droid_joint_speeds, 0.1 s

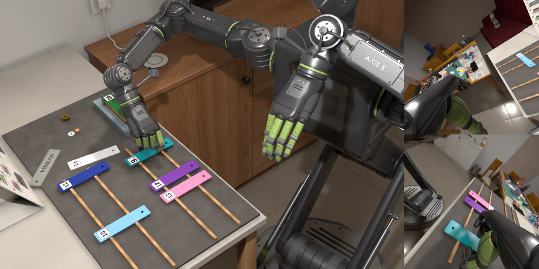R joints 73 92 -82 105 124 -69 -75, 339 -386 875, -1 -1 -100, 19 98 -1, 30, tips 16 16 107, 16 78 107, 6 43 74, -10 40 66, -21 39 60. L joints 131 36 -79 115 99 -101 80, 365 91 1190, 0 0 -100, -100 0 0, 96, tips 15 12 123, 21 -106 124, 4 -106 125, -13 -107 122, -28 -104 102. Torso joints 361. Base. Camera 1082 577 1945, -53 -54 -65, -67 74 -6

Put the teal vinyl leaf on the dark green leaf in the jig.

[-0.12, -0.02, -0.08, 0.00, -0.01, 0.18, -0.10, 0.68, 0.000, 0.000, 0.000, 0.000, 0.000, 0.000, 0.000, 0.000, 0.000, 0.000, 0.000, 0.000, 0.000, 0.000, 0.000, 0.00, 0.00, 0.00, 0.00, 0.00, 0.00, 0.00, 0.00, 0.000, 0.000, 0.000, 0.000, 0.000, 0.000, 0.000, 0.000, 0.000, 0.000, 0.000, 0.000, 0.000, 0.000, 0.000, 0.000, 0.000, 0.000, 0.00]
